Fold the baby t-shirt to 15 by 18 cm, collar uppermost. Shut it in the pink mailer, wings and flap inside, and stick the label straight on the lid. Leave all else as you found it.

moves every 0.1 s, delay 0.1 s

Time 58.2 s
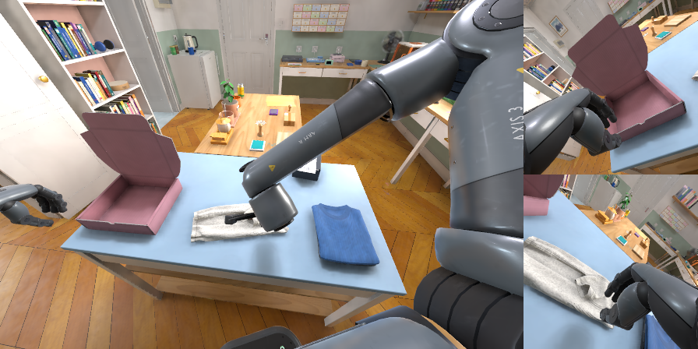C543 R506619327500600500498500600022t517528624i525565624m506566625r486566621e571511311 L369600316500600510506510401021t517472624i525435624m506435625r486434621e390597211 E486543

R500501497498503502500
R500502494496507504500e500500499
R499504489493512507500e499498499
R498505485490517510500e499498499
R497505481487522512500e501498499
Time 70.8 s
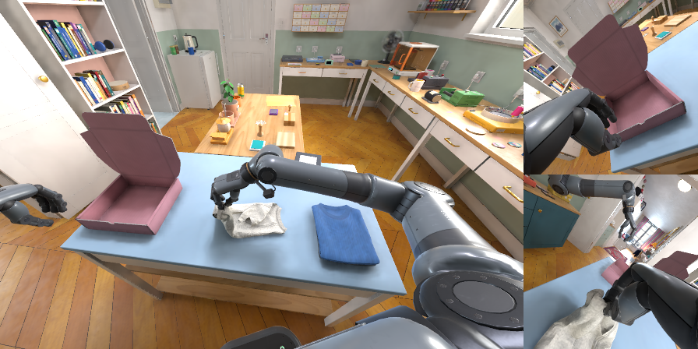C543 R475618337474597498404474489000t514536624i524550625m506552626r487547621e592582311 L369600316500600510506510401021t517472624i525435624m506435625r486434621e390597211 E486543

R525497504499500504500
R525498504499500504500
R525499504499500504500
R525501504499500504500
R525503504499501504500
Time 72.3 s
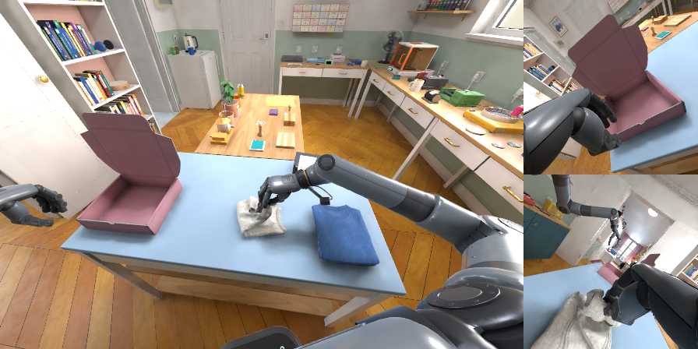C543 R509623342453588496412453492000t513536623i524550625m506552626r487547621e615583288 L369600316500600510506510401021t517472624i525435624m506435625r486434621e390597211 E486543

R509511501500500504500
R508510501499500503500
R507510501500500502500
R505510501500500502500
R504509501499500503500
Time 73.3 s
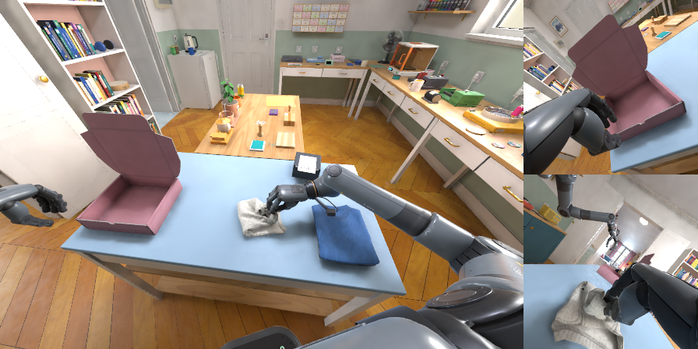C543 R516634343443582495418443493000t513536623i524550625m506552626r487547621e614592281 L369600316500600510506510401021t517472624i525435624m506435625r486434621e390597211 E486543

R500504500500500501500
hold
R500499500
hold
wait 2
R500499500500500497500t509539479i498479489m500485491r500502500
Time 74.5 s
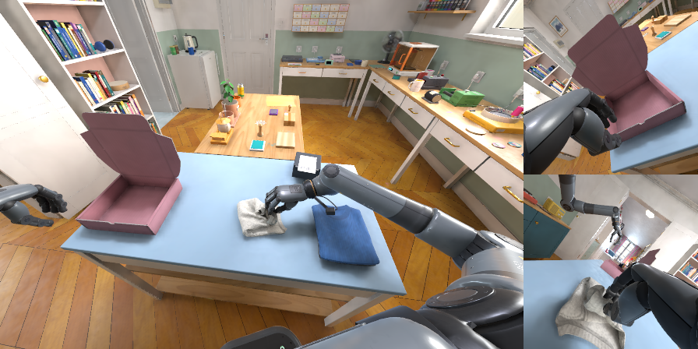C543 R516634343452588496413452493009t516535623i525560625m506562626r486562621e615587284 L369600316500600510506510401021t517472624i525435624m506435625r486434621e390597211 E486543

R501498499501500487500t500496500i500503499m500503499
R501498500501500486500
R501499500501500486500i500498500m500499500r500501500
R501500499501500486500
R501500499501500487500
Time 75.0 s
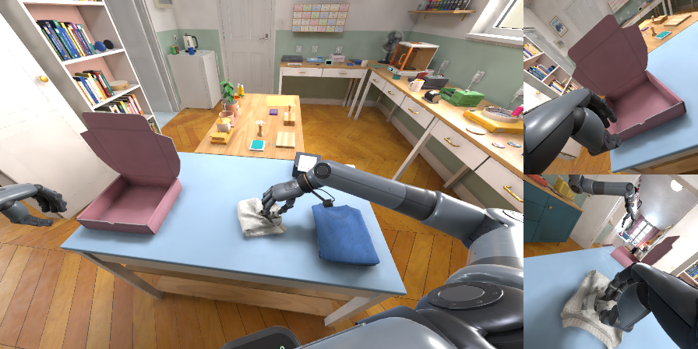C543 R518634343475597498403475492028t517525624i525569624m506569625r486568621e616578289 L369599316500600510506510401021t517472624i525435624m506435625r486434621e390597211 E486543

R500500499501500488500
R500500499501500488500
R500500499501500489500
R500501500501500491500
R500501500501500493500
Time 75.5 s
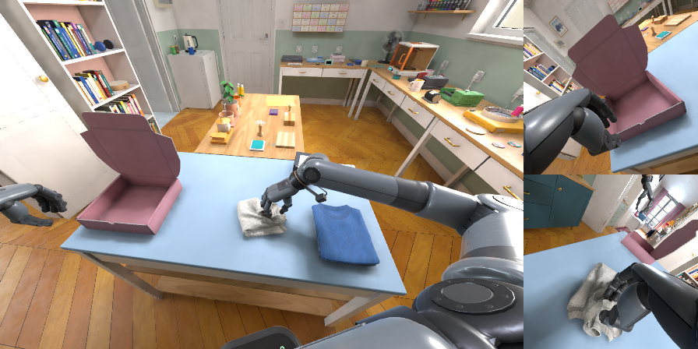C543 R519634343498600500400498492027t517525624i525568625m506568625r486568621e613574295 L369599316500600510506510401021t517472624i525435624m506435625r486434621e390597211 E486543

hold
R500500499500500499500
hold
hold
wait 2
R502495500
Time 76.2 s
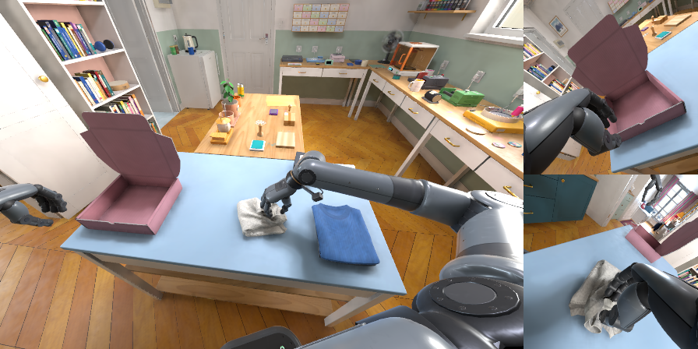C543 R519634343505600500400505492027t517525624i525568625m506568625r486568621e612574296 L369599316500600510506510401021t517472624i525435624m506435625r486434621e390597211 E486543

R504491501
R505488502
R504486503
R502484503
R501484503
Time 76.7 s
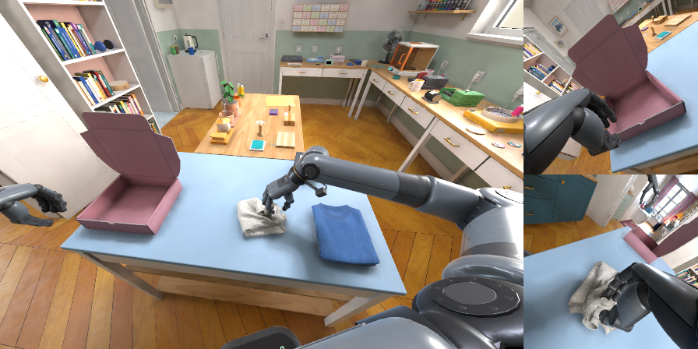C543 R521629344505600500400505492027t517525624i525568625m506568625r486568621e613572296 L369599316500600510506510401021t517472624i525435624m506435625r486434621e390597211 E486543

R500484504500500501500
R499484506
R498484509500500501500
R496484512500500502500
R495486513e493497509
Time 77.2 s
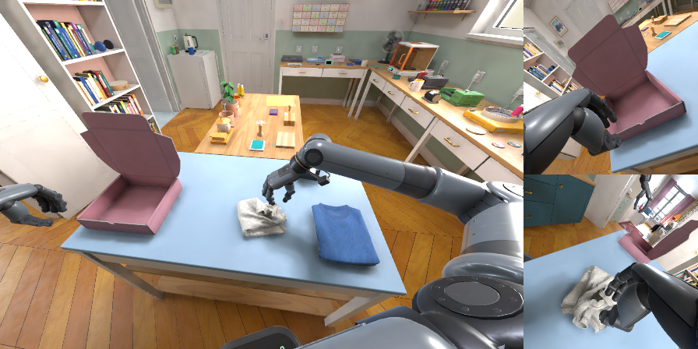C543 R520621347503600501400503492027t517525624i525568625m506568625r486568621e613569297 L369599316500600510506510401021t517472624i525435624m506435625r486434621e390597211 E486543

R495487514500500501500
R494488514
R494490513499500501500
R494492512500500501500
R495494510500500501500
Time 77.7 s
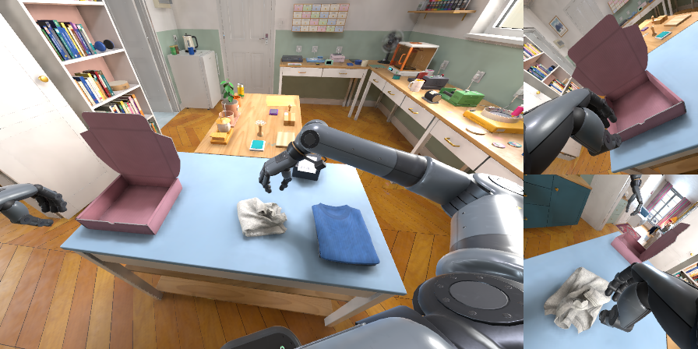C543 R517614354501600500400501492027t517525624i525568625m506568625r486568621e608569302 L369599316500600510506510401021t517472624i525435624m506435625r486434621e390597211 E486543

R497496505
hold
hold
hold
Rt500499500i500502501m500499499
Rt500492501i501511502m500491494r500495498
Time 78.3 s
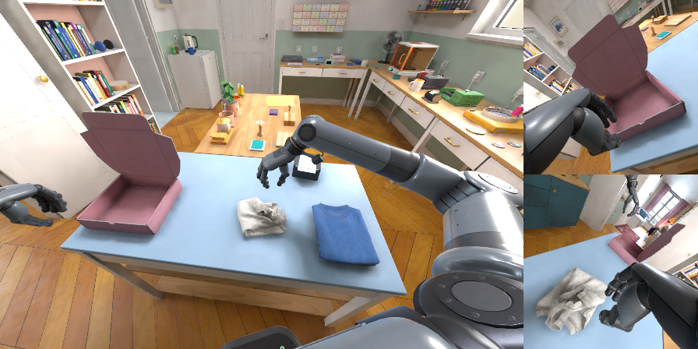C543 R516612357500600500400500492027t517525624i525568625m506568625r486568621e606569304 L369599316500600510506510401021t517472624i525435624m506435625r486434621e390597211 E486543

Rt499478502i502524502m500481479r501480485
Rt500468499i503529499m500477461r502474468
Rt500471497i502526497m500486460r501479453
Rm500497476
Rm500499491r500498482
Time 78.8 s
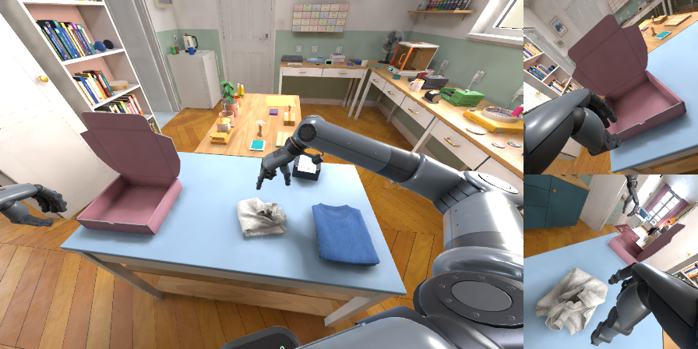C543 R516612356500600500400500492064t517492623i529602625m506544582r487540580e606569304 L369599316500600510506510401021t517472624i525435624m506435625r486434621e390597211 E486543

Rt500497499m500500495r500499494
Rr500501496
Rt500504501i499495501
R498500499t500510501i499489501
R496500498t500515502i499489501
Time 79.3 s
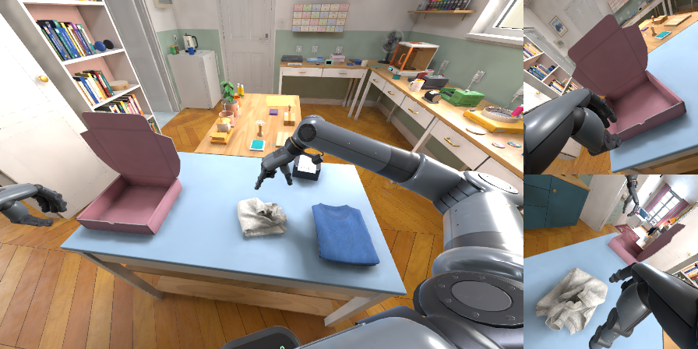C543 R516612356500600500400500492067t517490623i529602625m506544575r487540567e606569304 L369599316500600510506510401021t517472624i525435624m506435625r486434621e390597211 E486543

R495501497500500499500t500514501i499488500
R495501496t500512500i499488500
R494501496501500499500t500510500i499488500
R494502496501500499500t500511500i499488500
R494503495500500498500t500511500i499488500
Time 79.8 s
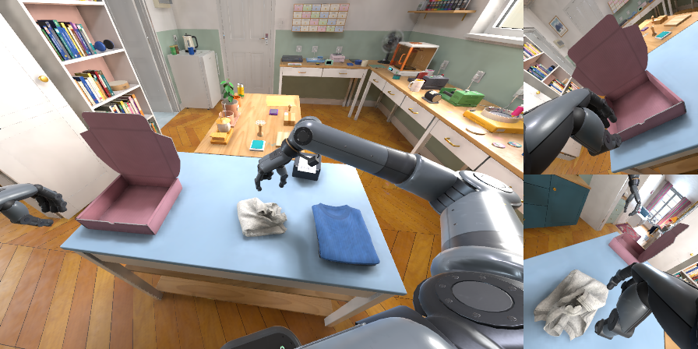C543 R513613355502600500400502492038t517509624i527582625m506544575r487540567e605570305 L369599316500600510506510401021t517472624i525435624m506435625r486434621e390597211 E486543

R494505495t500509500i499488500
R494505495500500499500t500507500i499495500
R494505496500500499500t500503500i500498500
R494506495500500498500t501507498i499488497m500499499r500500499
R494508495t500501500i500498500m500499500r500500499
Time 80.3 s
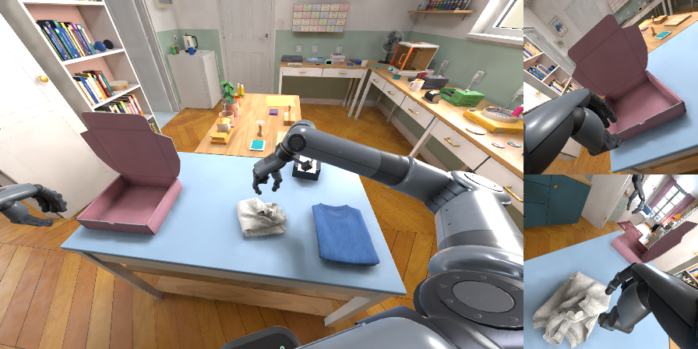C543 R510615352504600500400504493021t517520624i526571625m506544575r487540567e604571306 L369599316500600510506510401021t517472624i525435624m506435625r486434621e390597211 E486543

R494508496500499499500t500504499i500496499
R495509496500500498500t501514497i499489497m500500498r500500498
R496509496t500501500i500501500m500500501r500500501
R495509496501500499500i501506501
R495510496501500499500t499493502
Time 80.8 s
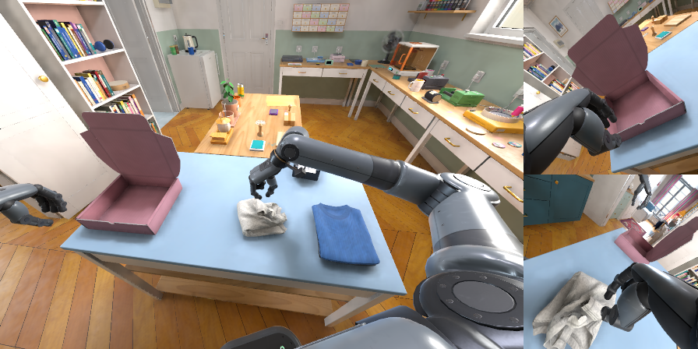C543 R507620350508600500401508492007t518529622i525562623m506543574r487540566e602573307 L369599316500600510506510401021t517472624i525435624m506435625r486434621e390597211 E486543

R496510496500500498500
R497510497
R497511498500500498500
R497512497
R497512497500500498500
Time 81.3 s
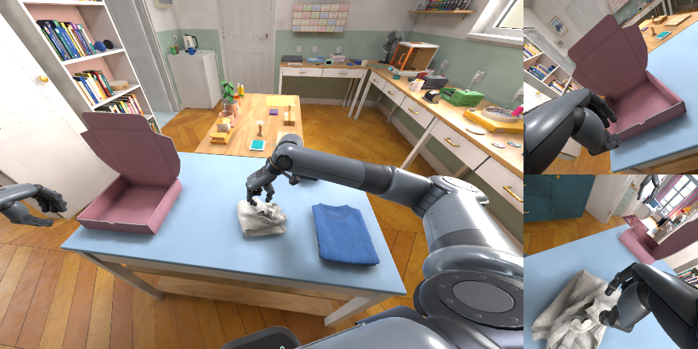C543 R505626348511599501401511492016t517524624i526569624m506543575r487540567e600575308 L369599316500600510506510401021t517472624i525435624m506435625r486434621e390597211 E486543

R498514498
R498514498501500499500
R498514498501500499500
R499513498500500498500
R500511499
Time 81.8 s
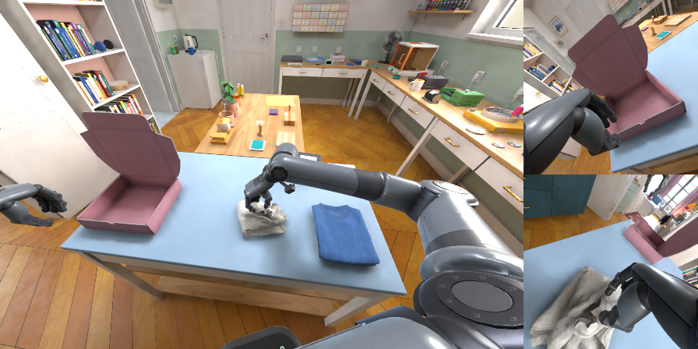C543 R504633347514599501401514492016t517524624i526569624m506543575r487540567e598579308 L369599316500600510506510401021t517472624i525435624m506435625r486434621e390597211 E486543

R499507500
hold
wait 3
Rt500503500
Rt500507500i500497501
hold
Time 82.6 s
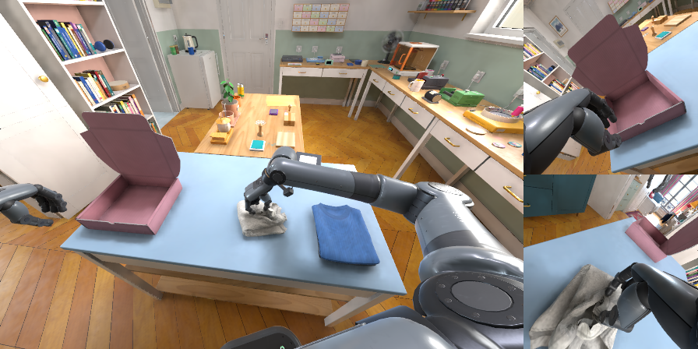C543 R504636347514599501401515492015t517524624i526569624m506543575r487540567e597580308 L369599316500600510506510401021t517472624i525435624m506435625r486434621e390597211 E486543

Rt500506500i500496500
Rt500505500i499494500
Rt500505500i499494500
Rt500505500i500494500
Rt500505500i499493500
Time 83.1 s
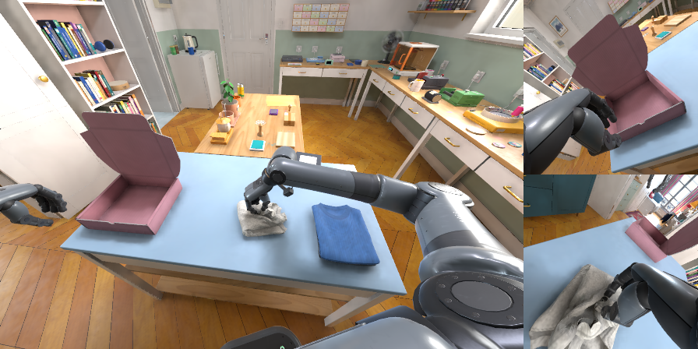C543 R504636347514599501401515492003t517533624i525562625m506543575r487540567e597580308 L369599316500600510506510401021t517472624i525435624m506435625r486434621e390597211 E486543

Rt500505500i499493500
Rt500505500i499493500
Rt500505500i499493499
Rt500506500i499492498
Rt500508499
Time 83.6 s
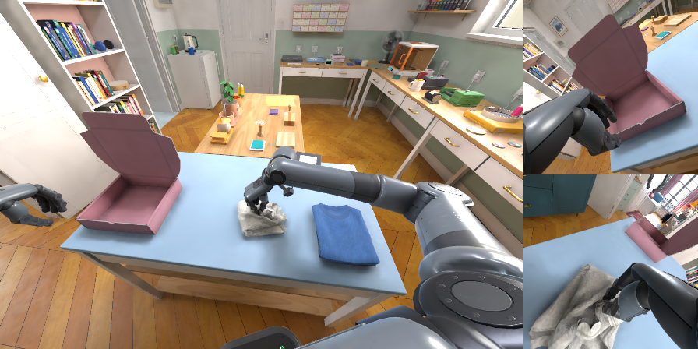C543 R504636347514599501401515492000t517538625i524555626m506543575r487540567e597580308 L369599316500600510506510401021t517472624i525435624m506435625r486434621e390597211 E486543

Rt501509497i499491497m500500499r500500499
Rt502515495i499486495m500500497r500500497
Rt503519493i498481492
Rm500500497r500500497
Rm500500497r500500497
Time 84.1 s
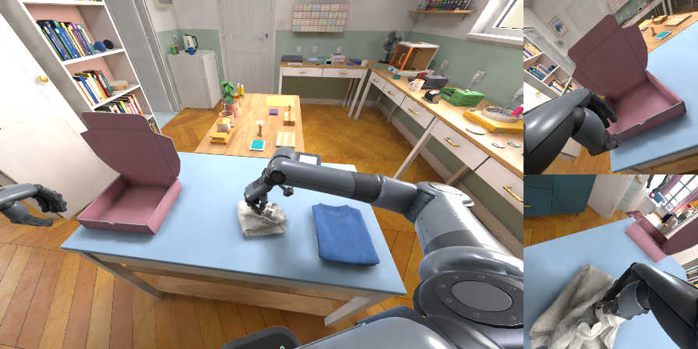C543 R504636347514599501401515492000t515539625i524552625m506543573r487540565e597580308 L369599316500600510506510401021t517472624i525435624m506435625r486434621e390597211 E486543

Rm500500497r500500497
Rm500500497r500500497
Rm500500497r500500497
Rm500500497
Rm500500497r500501497
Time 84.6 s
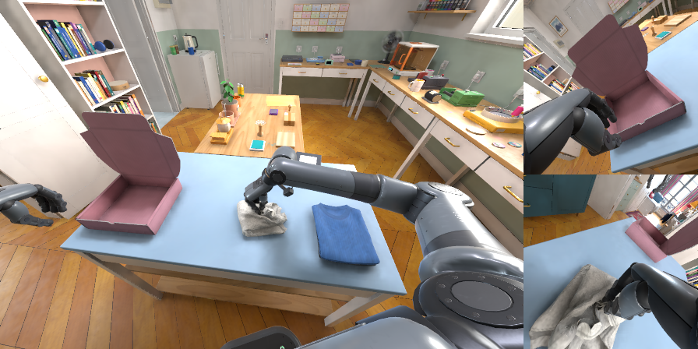C543 R504636347514599501401515492000t514539624i524552625m506543568r487541560e597580308 L369599316500600510506510401021t517472624i525435624m506435625r486434621e390597211 E486543

Rm500500497
hold
Rm500501498r500501499
hold
Rm500501499r500501499
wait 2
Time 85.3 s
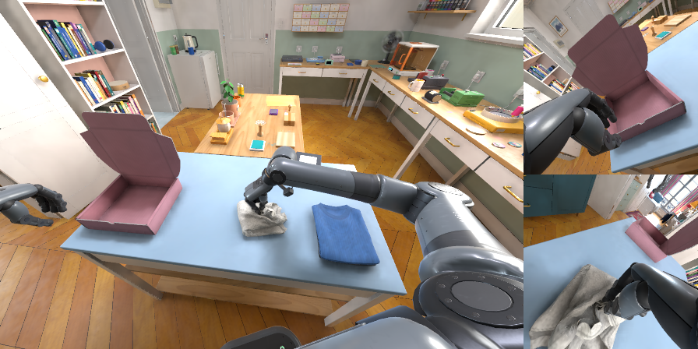C543 R504636347514599501401515492000t514539624i524552625m506545564r486543556e597580308 L369599316500600510506510401021t517472624i525435624m506435625r486434621e390597211 E486543

R502496501500500501500
R503491503500500504500
R504488504500500506500
R506488505499500506500e509492496
R507490505499499507500
R506491506499498508500
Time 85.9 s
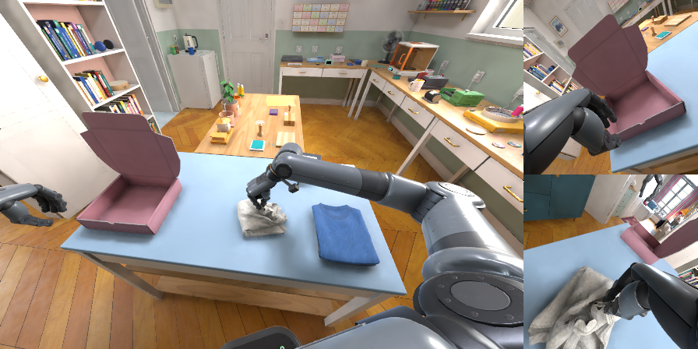C543 R505632348507600501401507492000t514539624i524552625m506545563r486543556e600578306 L369599316500600510506510401021t517472624i525435624m506435625r486434621e390597211 E486543

R506493505499497508500
R506494506499497508500
R507495506499497508500
R506496506499497508500
R505497504499497507500
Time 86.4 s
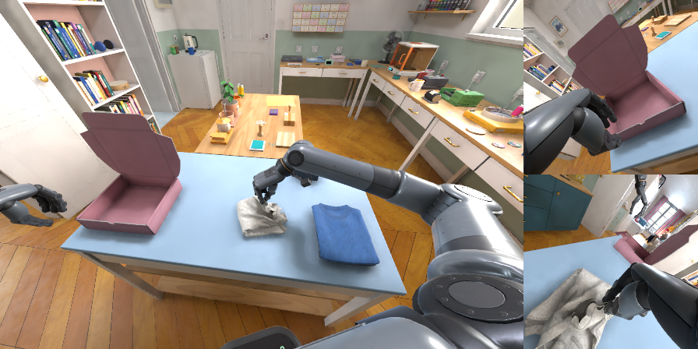C543 R508628352492600499401492487000t513539624i524552625m506545563r486543556e604577303 L369600316500600510506510401021t517472624i525435624m506435625r486434621e390597211 E486543

R505498504499497506500
R504499504499498505500
R503499502499498504500
R502499501
R501500500500500501500
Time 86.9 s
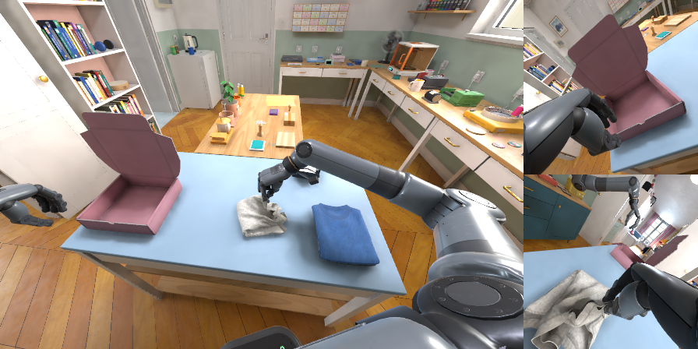C543 R510626353481598497403481483000t513540624i524552625m506545563r486543556e605579301 L369600316500600510506510401021t517472624i525435624m506435625r486434621e390597211 E486543

R500500500
hold
hold
hold
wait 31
R502500501499499502500
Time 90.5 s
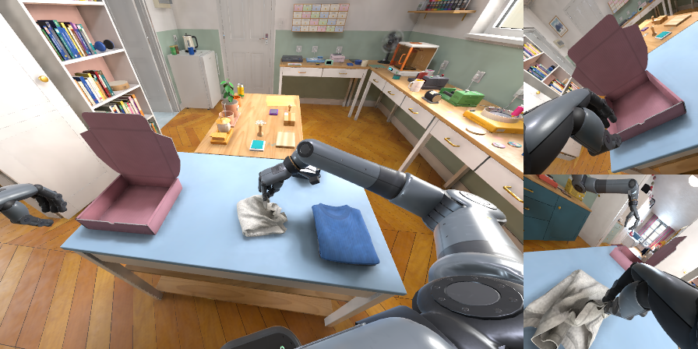C543 R510627354480598497404480483000t513540624i524552625m506545563r486543556e605580301 L369600316500600510506510401021t517472624i525435624m506435625r486434621e390597211 E486543

R504501502499499505500
R506501503499499506500
R508502503499499507500
R509502503498498508500
R509503503498498509500
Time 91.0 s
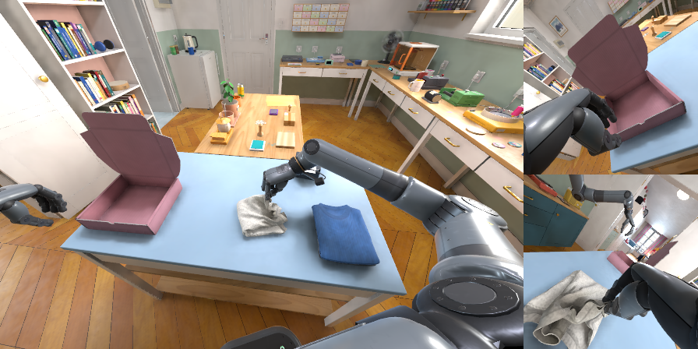C543 R513627355471595494406470481000t513540624i524552625m506545563r486543556e606582299 L369600316500600510506510401021t517472624i525435624m506435625r486434621e390597211 E486543

R509504503498499510500
R510505503498499510500
R511505503498498510500
R510506503497498510500e497508497
R510508503497499510500
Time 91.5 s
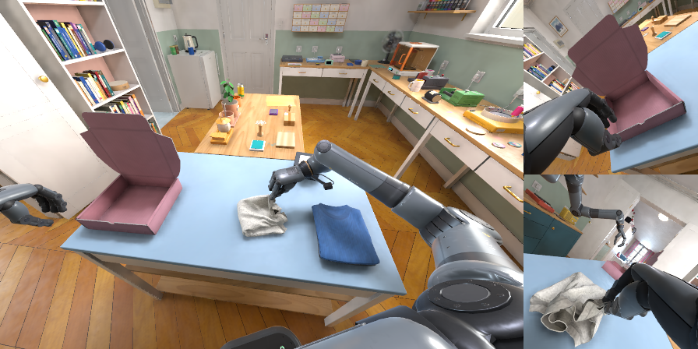C543 R517629356455589490413454480000t513540624i524552625m506545563r486543556e606588296 L369600316500600510506510401021t517472624i525435624m506435625r486434621e390597211 E486543

R510510502498500509500
R510511501498500508500
R509511500498500507500
R507509500499500506500
R505508500499500505500
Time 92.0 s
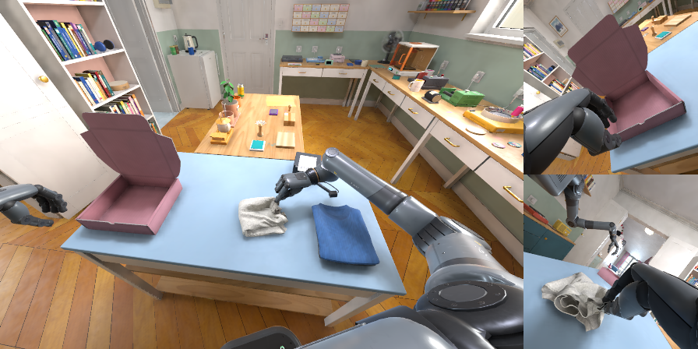C543 R522634357440579486423439482000t513540624i524552625m506545563r486543556e604593294 L369600316500600510506510401021t517472624i525435624m506435625r486434621e390597211 E486543

R503505500499500503500
hold
R500500500
hold
Ri499483493
Rt504510496i499491496m500500502r500499502
Rt504496499i501505499m500500506r500499505
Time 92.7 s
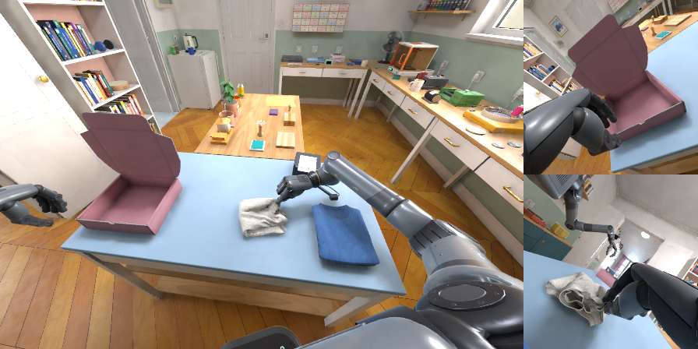C543 R523636357437577485425436483000t513540624i524552625m506545563r486543556e603595293 L369600316500600510506510401021t517472624i525435624m506435625r486434621e390597211 E486543

Rt504488499i502515500m500498509r500498509
Rt504486500i502520501m500499508r500499508
Rt502488500i501515500m500500506
Rt500495500i500505500r500500502
hold
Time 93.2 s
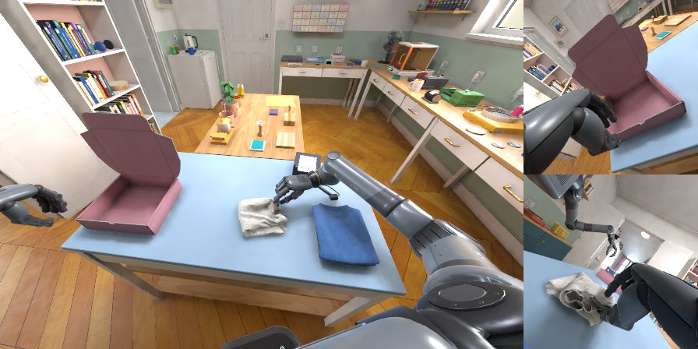C543 R523636357437577485425436483013t517526624i525568626m506543573r487541566e603595293 L369600316500600510506510401021t517472624i525435624m506435625r486434621e390597211 E486543

Ri500498500
hold
hold
hold
hold
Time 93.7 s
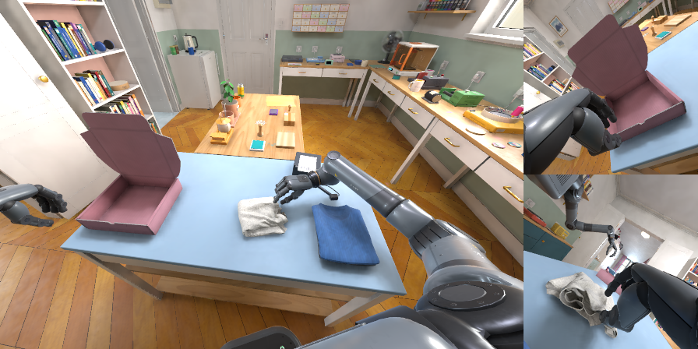C543 R523636357437577485425436483014t517525624i525567625m506544575r487541566e603595293 L369600316500600510506510401021t517472624i525435624m506435625r486434621e390597211 E486543

R503499500500500499500
R505498501501500498500
R507497500501500497500
R507496500501500496500
R508496499501500496500
R507496498501500496500
